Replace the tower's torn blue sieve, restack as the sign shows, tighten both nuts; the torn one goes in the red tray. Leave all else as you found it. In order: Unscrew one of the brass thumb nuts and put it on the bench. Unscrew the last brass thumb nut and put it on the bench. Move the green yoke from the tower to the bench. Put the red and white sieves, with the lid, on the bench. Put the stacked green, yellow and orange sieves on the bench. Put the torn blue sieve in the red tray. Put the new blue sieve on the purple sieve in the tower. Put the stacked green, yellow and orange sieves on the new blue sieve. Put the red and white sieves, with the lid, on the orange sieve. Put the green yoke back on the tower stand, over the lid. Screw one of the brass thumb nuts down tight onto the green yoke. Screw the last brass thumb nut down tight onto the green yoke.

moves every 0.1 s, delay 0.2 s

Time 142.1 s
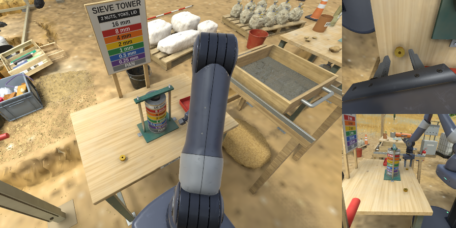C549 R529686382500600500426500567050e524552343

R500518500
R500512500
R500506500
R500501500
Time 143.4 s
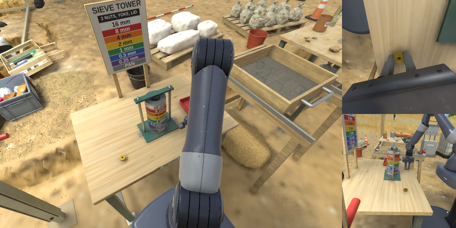C549 R528694382500600500426500567027e524558348

R490454507500492500500
R487450510499490500500
R486450511499490500500
R485448512500489500500
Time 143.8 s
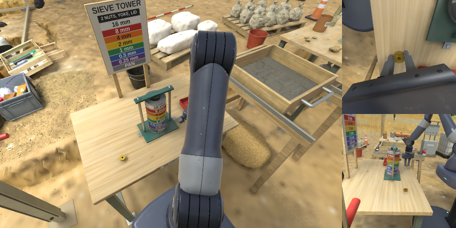C549 R525678385500600500420500560027e521547337

R486449511500489500500
R486448511500489500500
R486449512500489501500
R485450512500489501500
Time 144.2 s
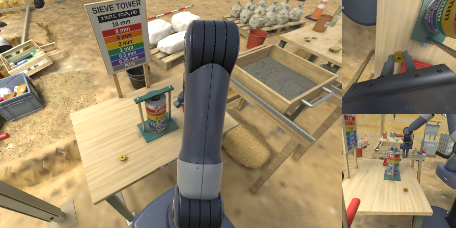C549 R519655390501600500411501546027e517539326

R484449513500489500500
R481452515500489500500
R475461521500488500500
R468471526499488500500
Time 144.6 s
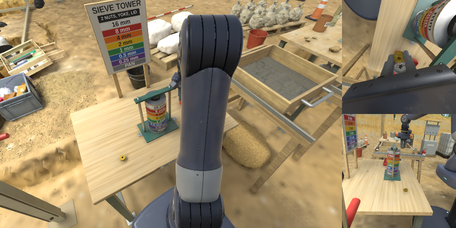C549 R512632395500600500405500530027e514535320

R468484525499490500500
R474493521500492501500
R487498511501496501500
R496499503
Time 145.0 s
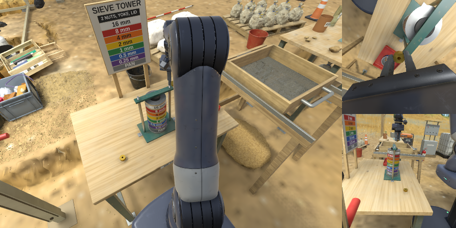C549 R498622406501600499401501514027e509539326

hold
hold
R501505499
R501510499
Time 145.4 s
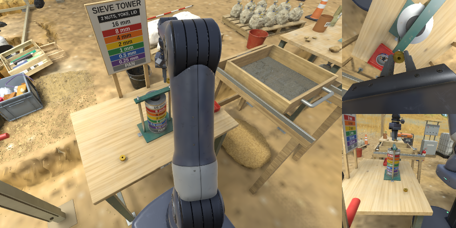C549 R496622408500600500401500511027e509540327

R501510499
R501509499
R501508499
R500507499
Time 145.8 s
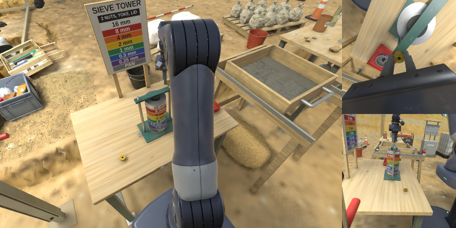C549 R496625407500600500401500511027e509540328

R500504499
hold
R500501499
hold
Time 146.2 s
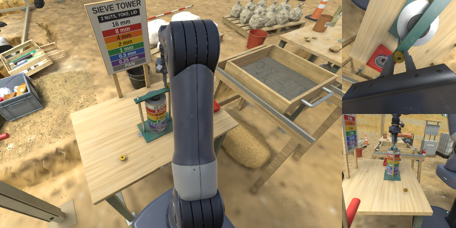C549 R496628408500600500401500511027e508541329

R500501499500504500500
R500501499500523500500
R500501499500543500500
R500501499500552500500
R500501499500555500500
R500501499500555499500
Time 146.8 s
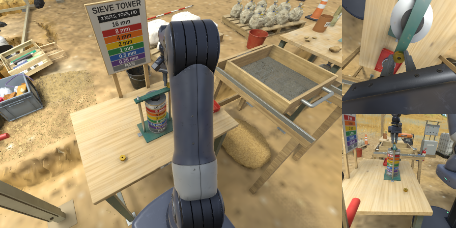C549 R496628408500600500415500552027e508541329

R501501499500556499500
R501501498500555500500
R501501498500556500500
R501501498500556499500
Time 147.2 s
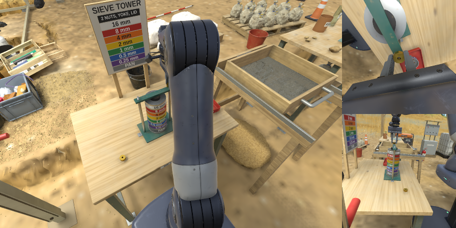C549 R496628408500600500481500598027e509541329

R501501498500556499500
R501501498500554500500
R501501498500556500500
R501501498500555499500
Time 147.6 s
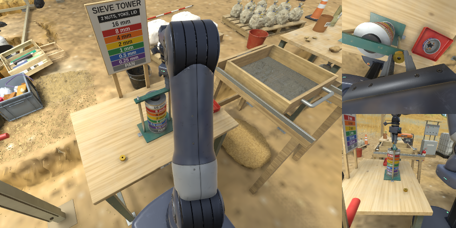C549 R496628408500600500560500580027e509541329

R500501498500556499500
R500501497500556499500
R500501497500555499500
R500501497500556499500
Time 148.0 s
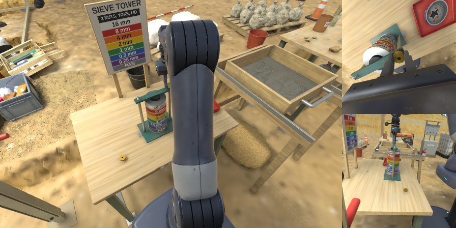C549 R496628408500600500599500510027e508541329

R500501497500556500500
R500500497500555500500
R500500498499556500500
R500500498500556500500
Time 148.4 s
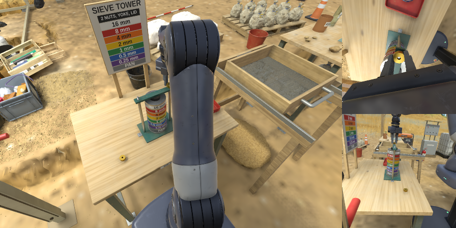C549 R496628408500600501575500434027e508541328

R500500498500555499500
R499500498500556500500
R499500498500554500500
R499500498500554500500
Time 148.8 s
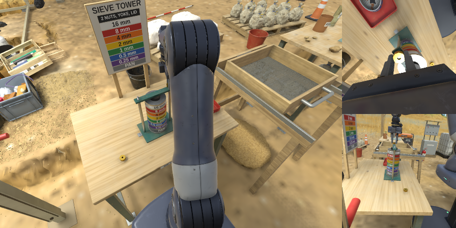C549 R496628408500600500500500400027e508541329

R499500498500555500500
R500500498500556500500
R500500498500552500500
R500500499500532499500
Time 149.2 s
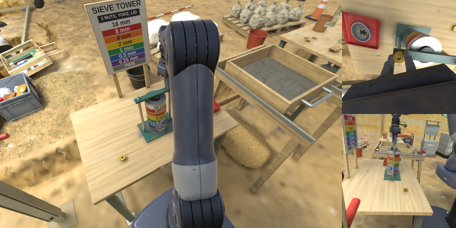C549 R496628408500600500427500432027e508541329

R500500499500512499500
hold
hold
R500500499500494500510
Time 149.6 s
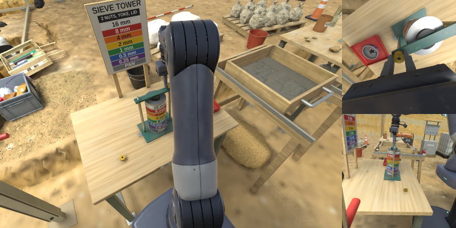C549 R496628408500600500406500465027e508541329

R500500499500486500508
R500500499500469500500
R500500499500453500500
R501499499500447500500
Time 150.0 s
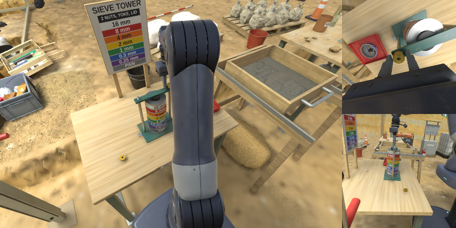C549 R496628407500600500413500451035e509541329

R501499499500446500500
R500499499500445500500
R500499500500444500500
R501499500500446500500
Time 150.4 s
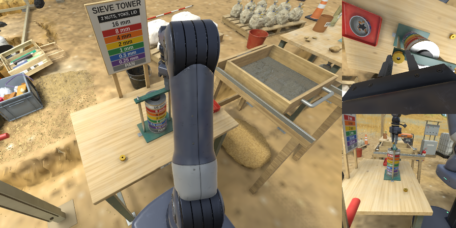C549 R496628407500600500475500403035e508541329

R501500499499445500500
R500500499499446500500
R500500499500446501500
R501499499500445501500
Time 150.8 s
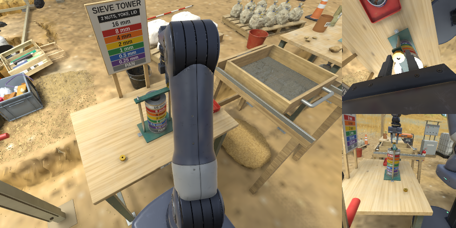C549 R496628407501600500554499416035e508541329

R501499499500445500500
R500499500500445500500
R500499500500445500500
R500500499499445500500
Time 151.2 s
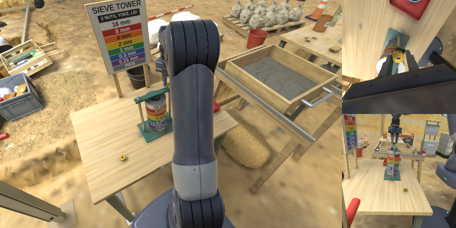C549 R496628407500600500599500484035e508541329

R500500499499446500500
R501499499500446501500
R501499499500445501500
R501500499500445500500
